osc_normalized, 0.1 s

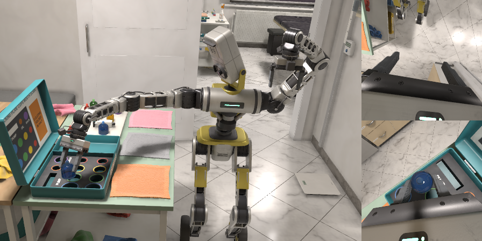R 512 -704 122, 51 -21 -83, -39 -92 -1, 55. L 288 184 441, 0 0 -100, 0 100 0, 110. Base. Camera 1758 -276 955, -90 1 -43, -1 100 5

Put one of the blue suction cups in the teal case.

[0.008, 0.003, -0.045, 0.001, 0.003, 0.010, 0.05, 0.000, 0.000, 0.000, 0.000, 0.000, 0.000, -1.00, 0.000, 0.000, 0.000]
